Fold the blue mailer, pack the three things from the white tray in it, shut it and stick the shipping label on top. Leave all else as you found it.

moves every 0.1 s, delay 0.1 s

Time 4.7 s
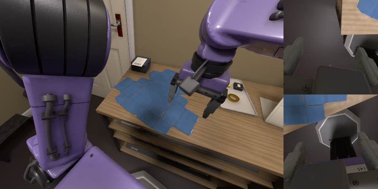C547 R538566298500600500585500447094e584513228 L437563352500600500585500447094e481509281 E532547

hold
E490502
E465506
E433511
E406515
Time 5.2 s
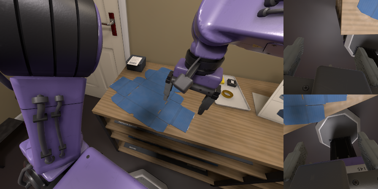C547 R533565300500600500589500454094e584512234 L428563347500600500589500454094e478509279 E528547

E397517
E408515
E437510
hold
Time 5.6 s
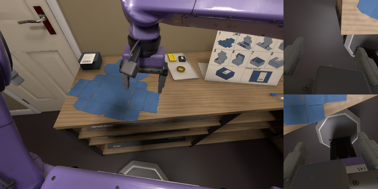C551 R502564307500600500600500493094e575511267 L387561308500600500600500493094e460508265 E504551

hold
hold
hold
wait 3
R500497500 L500497500
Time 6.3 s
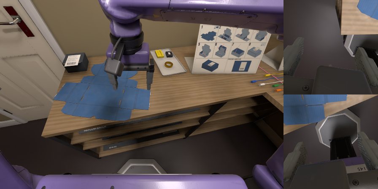C552 R496564307500600500600500501094e572511272 L382561299500600500600500500094e457507262 E500552

R500492500e500492500 L500492500e500492500
R500485500e500485500 L500485500e500485500
R500479499e500478500 L500479500e500478500
R500473499e500476499 L500473500e500476499
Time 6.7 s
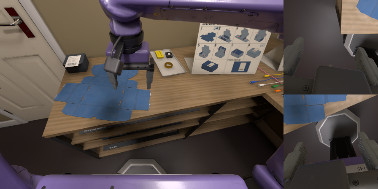C552 R496563307500600500600500501094e572511272 L382561299500600500600500500094e457507262 E500552

R500471500e499475498 L500470500e499475499
R500473500e499475499 L500472500e500476499
R500475500e500476500 L500475499e500476499
R500476500e500476500 L500477500e500476500
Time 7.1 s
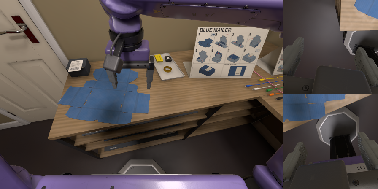C552 R496562307500600500600500501094e572510271 L382559299500600500600500500094e457507261 E500552

R500476500e500476500 L500476500e500476500
R500477500e500476500 L500477500e500476500
R500477500e500476500 L500477500e500476500
R500477500e500476500 L500477500e501476500
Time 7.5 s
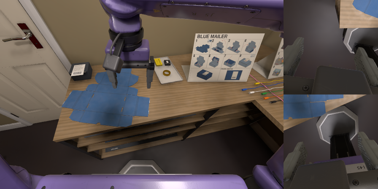C552 R496562307500600500600500501094e572510271 L382559299500600500600500500094e457507261 E500552

R500476500e500476500 L500476500e500476500
R500475500e500476500 L501475500e500476500
R500476500e501476500 L501476500e501476500
R500476500e501476500 L500476500e501476500
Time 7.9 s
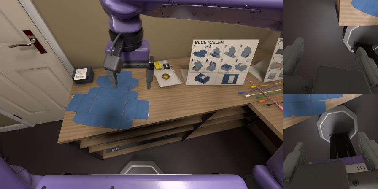C552 R496562307500600500600500501094e572510271 L382559299500600500600500500094e457507261 E500552

R501478500e501476501 L500478500e500476501
R500481500e501477502 L500481500e501476502
R500488499e501482502 L500488500e501482502
R500494500 L500494500
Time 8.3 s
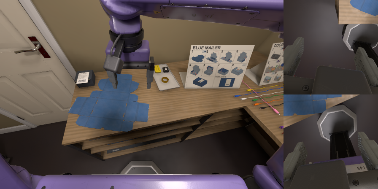C552 R496563307500600500600500501094e572511272 L382560299500600500600500500094e457507262 E500552

hold
hold
hold
hold
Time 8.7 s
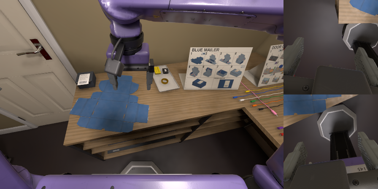C552 R496564307500600500600500501094e572511272 L382561299500600500600500500094e457507262 E500552

L500480499
L500461499
L500447499
L500446499e486494490
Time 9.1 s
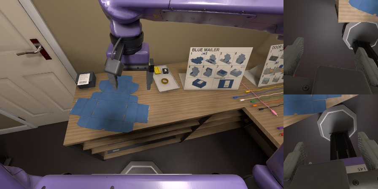C552 R496564307500600500600500501094e572511272 L382553299500600500600500500094e456506260 E500552

L500446500e484496494
R500500500 L500449500e485498500
L500465500e490500503
hold
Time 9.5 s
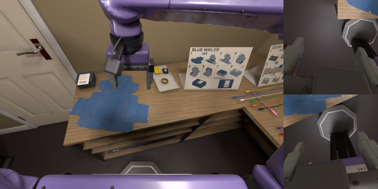C552 R496564307500600500600500501094e572511272 L382533299500600500600500500094e451504257 E500552

hold
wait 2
L501501502
L502504507499502500500
L505508515498503501500
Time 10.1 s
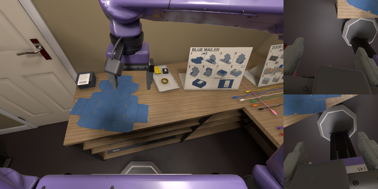C552 R496564307500600500600500501094e572511272 L382531299500600500600500500094e450505258 E500552

L509514523497505501500e502503507
L514521532496507502500e502504509
L519527540495510502500e502505512
L524534546494512502500e504507516
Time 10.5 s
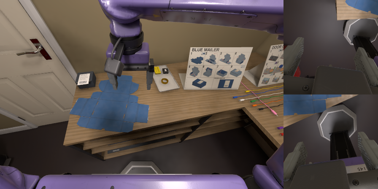C552 R496564307500600500600500501094e572511272 L385536306499600496600501494094e450506261 E500552

L530541551494514502500e505508519
L537549554493516502500e506510520
L546557555493518502500e507512521
L554564554494521501500e508514522
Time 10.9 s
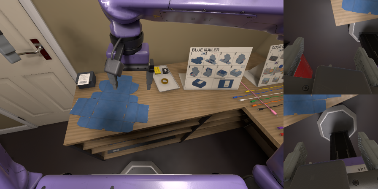C552 R496564307500600500600500501094e572511272 L395551325495599488597503477094e452509268 E500552

L562571549494522500500e508516523
L566579539491521499500e504518524
L563586523487517500500e496519526
L553590504483511501500e486521529
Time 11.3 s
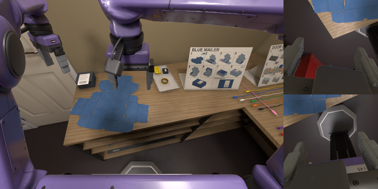C552 R496564307500600500600500501094e572511272 L416577343490598480588500452094e454515276 E500552

L543589487481507503500e477523530
L537582478482504504500e470526530
L537572477485504505500e466528528
L538561479491505505500e465530526
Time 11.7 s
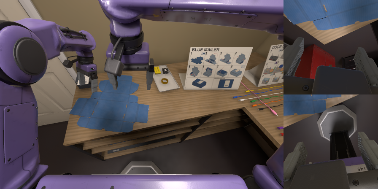C552 R496564307500600500600500501094e572511272 L434609341483590460582490444094e447523287 E500552

L540551485497505504500e466531522
L541542491502504501500e466532518
L540532497507502499500e466533515
L538523504511499498500e467532511
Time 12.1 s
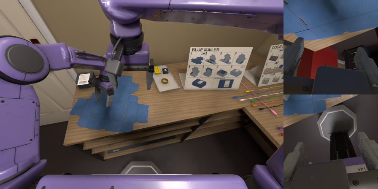C552 R496564307500600500600500501094e572511272 L448630335476585454579490440094e435535296 E500552

L535515510514497496500e468531508
L532507516516494495500e470529505
L527500520517491494500e470528502
L521495523517489494500e473526500
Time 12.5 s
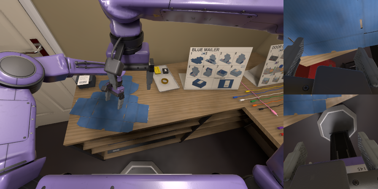C552 R496564307500600500600500501094e572511272 L462637338480592468581497441094e424547300 E500552

L516492525517488493500e475523498
L511490525516488493500e478520497
L506488524514488494500e482516497
L502488521512489495500e483515496
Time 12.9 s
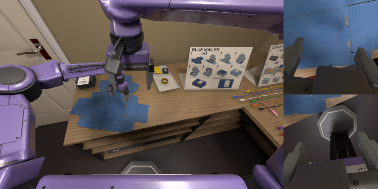C552 R496564307500600500600500501094e572511272 L468634347491599486588502453094e415555300 E500552

L500489517510490496500e487512497
L499492513507493497500e490510497
L500495509505495498500e494506498
L500497505
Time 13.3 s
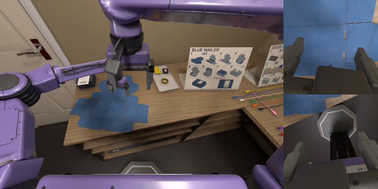C552 R496564307500600500600500501094e572511272 L469630353497600498594502465094e410560298 E500552

hold
hold
hold
R501501501500499500500
R503507504500496500500
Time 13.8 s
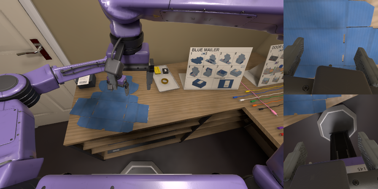C552 R496564307500600500600500501094e572511272 L469629355498600501595502468094e409561298 E500552

R506518511500490499500
R510531518499484498500e508518524 L500500500
R513544524499477498500e511527533
R515555526499470498500e515535539
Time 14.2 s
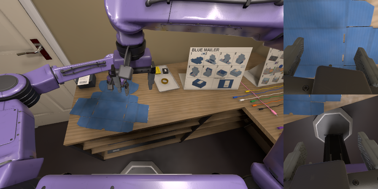C552 R498572311502600500599498515094e574514277 L469629355498600501595502468094e409561298 E500552

R517565526499465498500e517542540
R516572522499462499500e518549539
R515575517499460500500e519554535
R513574511499460501500e519556530
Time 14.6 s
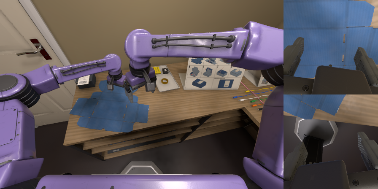C552 R504596320504600499582497557094e580529291 L469629355498600501595502468094e409561298 E500552

R511569506500462502500e518554523
R508562501500467503500e516550517
R506551497500472503500e513543511
R504538496501479502500e509533507
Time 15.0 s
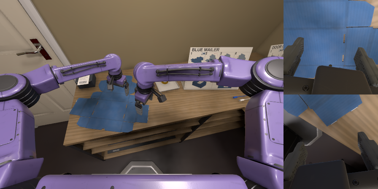C552 R508621322502600499548500588094e586549300 L469629355498600501595502468094e409561298 E500552

R502524496501486501500
R501511498
hold
R500500500500500500500
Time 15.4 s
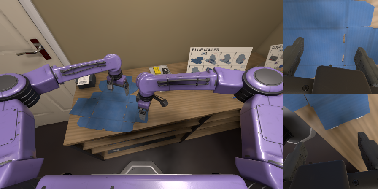C552 R509629321500600500533500595094e589558302 L469629355498600501595502468094e409561298 E500552

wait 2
B501500503
B503500516
B505500534
L498501500 B508500550
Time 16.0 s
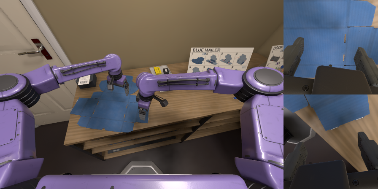C552 R508629321500600500533500595094e588558303 L468629355498600501595502468094e408561298 E500552

R497500500 L496501500 B509500556
R498500500500499500500 B509500553
B507500541
L502499499 B504500522
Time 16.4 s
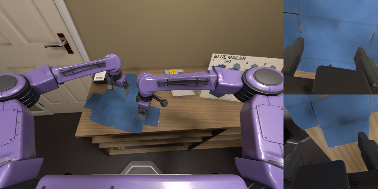C552 R509629321500600500532500595094e589558302 L468630355498600500595502468094e409561298 E500552

R502500499 L503499499
R503500499500501500500 L503499500
L502499500
hold
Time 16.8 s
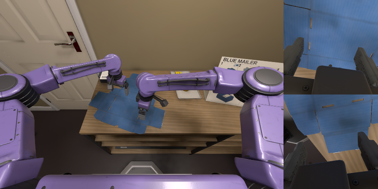C552 R508629321500600500532500595094e588558302 L468630355498600501595502468094e409561298 E500552

hold
hold
hold
R500515500500500500469 L500515499
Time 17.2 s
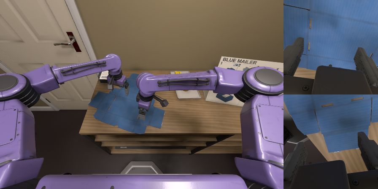C552 R509629321500600500533500595094e589558302 L469629355498600501595502468094e409561298 E500552

R500531500500500500460 L500531500
R500543500500500500460e497524505 L499543500e502521504
R500544500500500500460e497527505 L500544500e503522504
R500544499500499500464e496527504 L500544499e503523504
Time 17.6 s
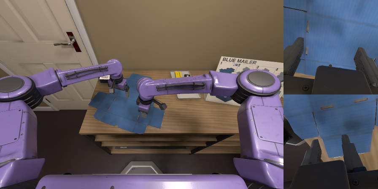C552 R509638321500600500533500594036e588562303 L469638355498600500595502468094e410565299 E500552

R499541499e495524503 L500541499e502521503
R500530499 L499531499
R499517499 L500519500
R500509500 L500510500
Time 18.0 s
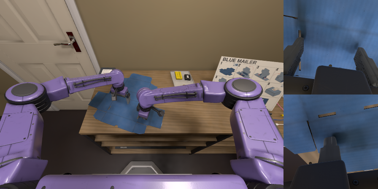C552 R509653321501600500532500595000e586571305 L468654354498600500595502468094e411572300 E500552

R500507500 L500507499
R501507500 L500505500
R501506500 L501503500
R508505503500498500500 L505503499500498500500
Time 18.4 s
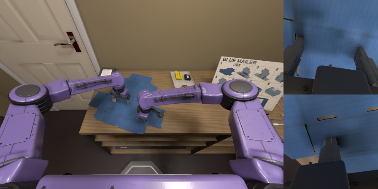C552 R509656321500600500532500595000e585573305 L468656355498600501595502468094e411574301 E500552

R515505506500495500500 L510503498500496500500
R522506509500493500500 L514503497500494501500
R525506511500492500500e519505493 L515503497500493501500
R526506511500492499500e518507493 L516503498500493501500
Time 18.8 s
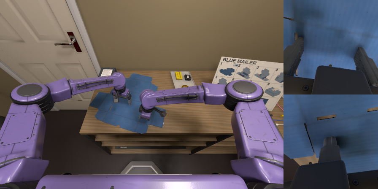C552 R512656323500600500527500596000e590573305 L471656355499600501596501471094e413573302 E500552

R525506511500491499500 L515503498500494501500
R524506510500492499500 L514503498500494501500
R524506511500492500500 L514503498500494501500
R524506511500492500500 L515503498500494501500
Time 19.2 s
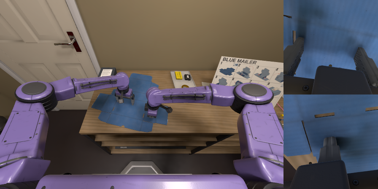C552 R520656326500600500517500599000e596574302 L476656353499600501598501479094e416573303 E500552

R524506511500492499500 L515503498500494501500
R523506511500492499500 L515503498500494501500
R523506512500492499500e514506492 L515503498500494501500e510502504
R523506512500492500500 L515503498500494501500
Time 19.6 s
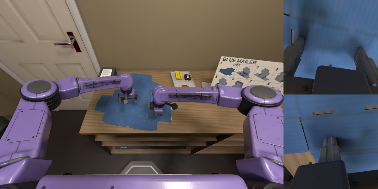C552 R527656329500600500507500600000e601573299 L481656352499600501599501487094e420572304 E500552

R523506512500492500500 L515503498500494501500
R522506511500492500500 L515503498500493501500
R521504511500492499500 L514503497500494501500
R515498508 L510505499500496501500
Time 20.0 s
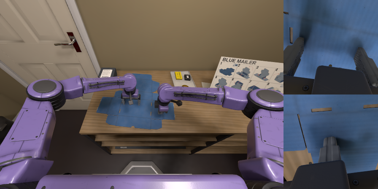C552 R534656333500600500497500600000e605575297 L486656351499600501600501495094e423572306 E500552

R506491502 L506506500
R486487484500504500500e497493502 L502508500
R468488466500508499500e488493508 L500509500
R457492453499511499500
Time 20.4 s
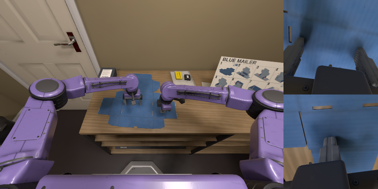C552 R536654333500600500494500600000e606573295 L489656351500600500600500498093e424572306 E500552

R455494451499512499500
R455494451498512499500
R456496452498511498500e463490517
R463503460498510499500e465498514
